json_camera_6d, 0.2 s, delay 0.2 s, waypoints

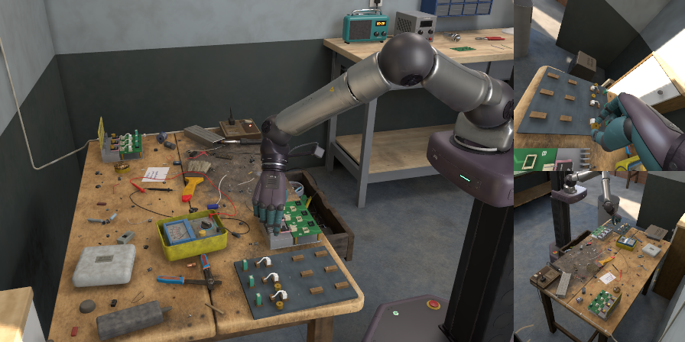R 48 137 1092, 1 89 46, -15 45 -88, 3, tips 15 34 124, 16 59 125, 7 44 66, -10 41 59, -22 40 54. Base. Camera 714, -1 -89 -46
{"arm": {"position": [0.048, 0.137, 1.092], "rotation": [0.989, 0.064, -0.135, -0.150, 0.454, -0.878], "gripper": 0.003, "thumb": [0.015, 0.034, 0.124], "index": [0.016, 0.059, 0.125], "middle": [0.007, 0.044, 0.066], "ring": [-0.010, 0.041, 0.059], "little": [-0.022, 0.040, 0.054]}, "base": [0.000, 0.000, 0.000]}

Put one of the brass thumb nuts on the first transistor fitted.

{"arm": {"position": [0.064, 0.119, 1.159], "rotation": [0.939, -0.172, 0.299, 0.345, 0.423, -0.838], "gripper": 0.001, "thumb": [0.016, 0.043, 0.121], "index": [0.017, 0.051, 0.122], "middle": [0.007, 0.045, 0.064], "ring": [-0.010, 0.043, 0.057], "little": [-0.022, 0.041, 0.052]}, "base": [0.001, 0.000, 0.000]}
